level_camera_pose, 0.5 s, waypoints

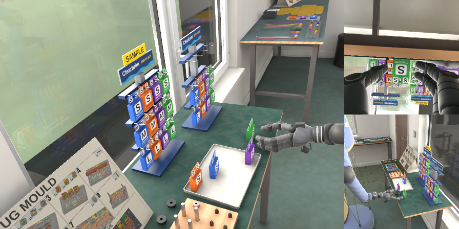R 282 661 898, -88 20 43, -44 0 -90, 68, tips 0 -46 176, 15 44 178, -15 44 178. Base. Camera 692, -6 50 86, 99 13 0
R570665474412520543456500410068t500500500i500500500m500500500 B500500500

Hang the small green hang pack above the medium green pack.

R562665479410520539460499408068m500499500
